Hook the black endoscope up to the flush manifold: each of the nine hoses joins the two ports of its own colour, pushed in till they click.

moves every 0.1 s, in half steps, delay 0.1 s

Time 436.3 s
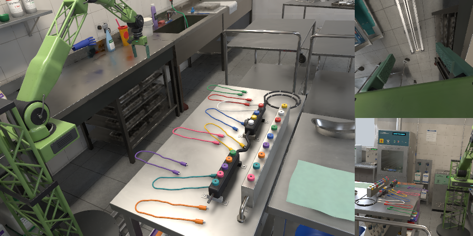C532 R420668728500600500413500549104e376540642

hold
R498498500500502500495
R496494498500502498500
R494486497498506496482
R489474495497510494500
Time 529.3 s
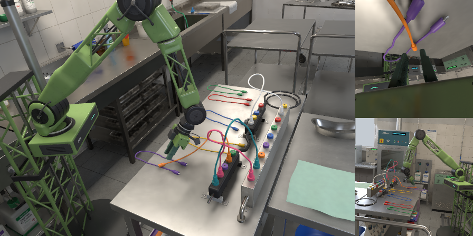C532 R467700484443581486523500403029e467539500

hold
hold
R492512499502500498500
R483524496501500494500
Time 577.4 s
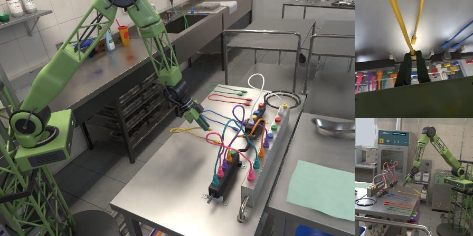C532 R518692521554583484525503597013e448530527

R487460608499452512500
R496462595497450514500
R506466578496448517500
R516472555492452517500
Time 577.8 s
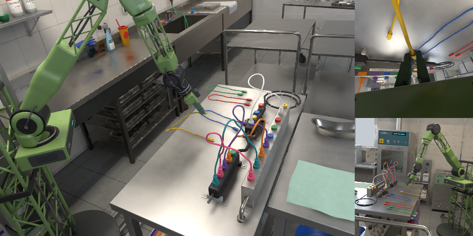C532 R515684544548588501489505599013e440522535

R524474534490454519500
R533474525484448522500
R540472520476440525500
R548476513468438525500
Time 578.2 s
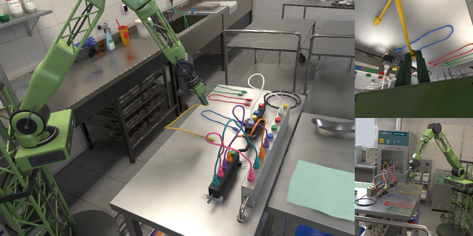C532 R519679552535593509458508590013e438521535

R555480504463440526500
R567492489456444525500
R578502474452448525500
R588512459448452526500
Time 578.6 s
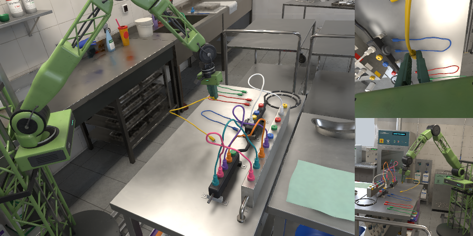C532 R532673554513599493417515554013e445528540

R596516452444456524500
R597516450442462522500
R596514452440468522500
R592518452442476520500
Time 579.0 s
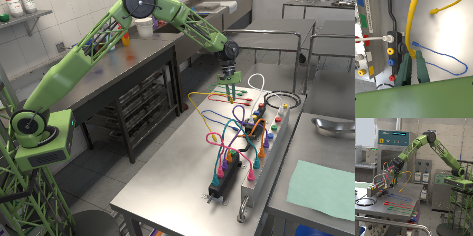C532 R552676544502590457402511518013e461550548

R586522457447482516500
R569524465459488510500
R548524475473492507500
R527522485484496504500
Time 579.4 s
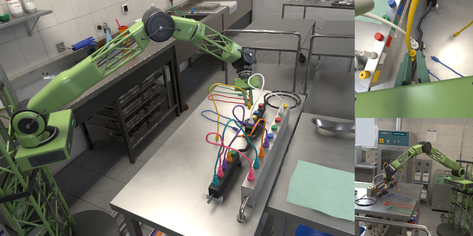C532 R570679535499569427400501502013e474576554

R513516493
R504510498
hold
hold
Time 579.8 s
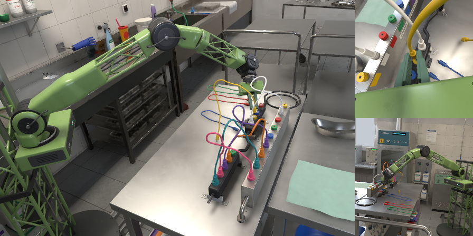C532 R574683533500563423400500500013e478584555

hold
hold
hold
hold
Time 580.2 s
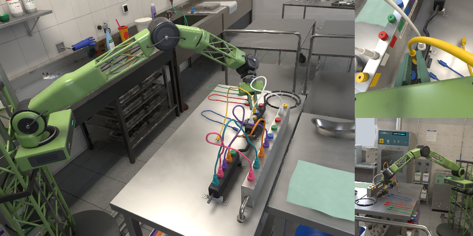C532 R574683532500564423400500500013e478584555

hold
hold
hold
hold
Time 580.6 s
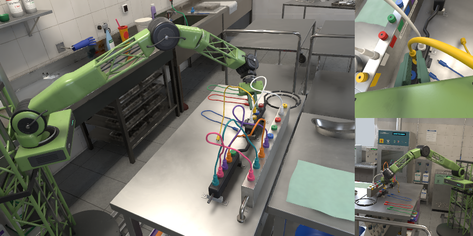C532 R574683532500564423400500500013e478584555

hold
R500506502
R500514502502500500500
R500518502
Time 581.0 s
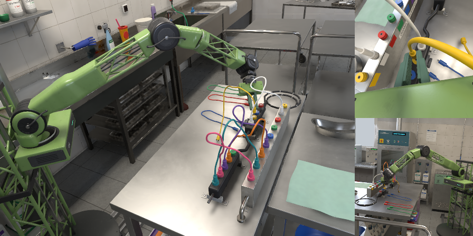C532 R574683533500564423400500500013e478585555

R500516500
R500518500
R498522500
R498524500
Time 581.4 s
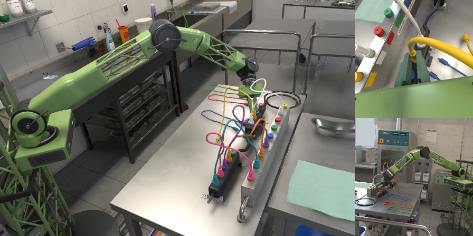C532 R574687533500564423400500500013e478586555

R500532500
R500538498
R500544498
R500540498
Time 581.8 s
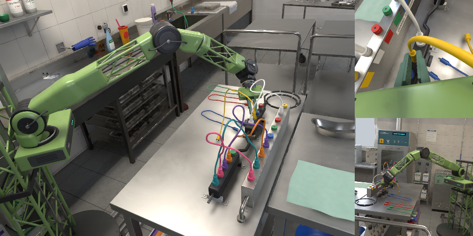C532 R574689533500563422400500500014e479589556

hold
hold
R500520498
R500504498
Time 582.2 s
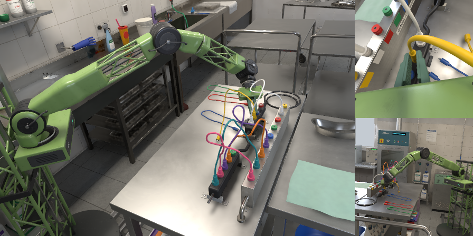C532 R573689533500562421400500500013e479590556

R500500498
R500498498
hold
hold
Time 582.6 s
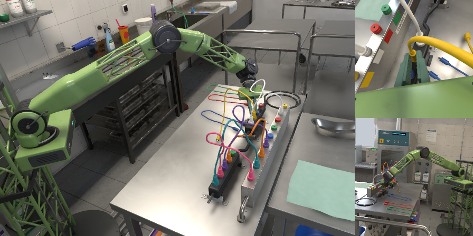C532 R573689533500564423400500500013e479588555

R500498498500500500515
hold
hold
hold
hold
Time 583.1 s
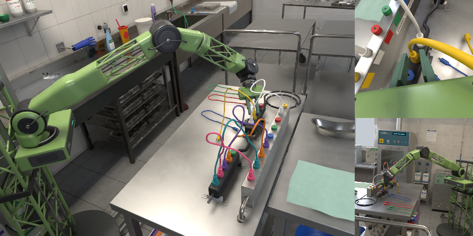C532 R573689533500564423400500500029e479587555

hold
R500498504
R501492512
R501478526
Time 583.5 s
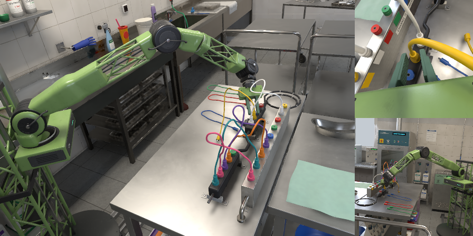C532 R574689533500564423400500500029e479588555

R499462544
R499446564
R498434579498500500500
R499426589
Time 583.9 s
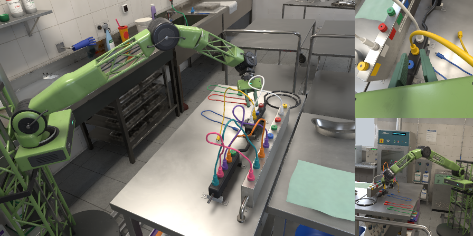C532 R573681542500564423400500500029e476585560

R500422593
R497424585500502498500
R491432569501506494500
R478444542503516486500
